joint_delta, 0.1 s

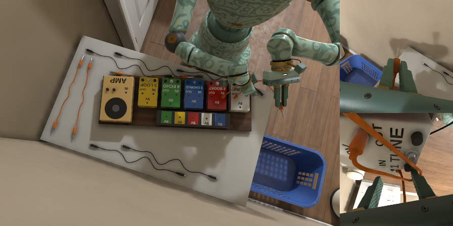R joints 89 12 -71 89 113 -90 -17, 518 84 881, -7 53 -85, -92 -37 -16, 55. L joints 112 26 -76 110 90 -140 -41, 629 131 1091, 84 28 -46, 32 -95 1, 12. Torso joints 196. Base. Camera 881 -226 1944, -17 -3 -98, -18 98 0

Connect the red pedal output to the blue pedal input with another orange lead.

R492493495516484522525502 L502505501506504498504488 B500500500
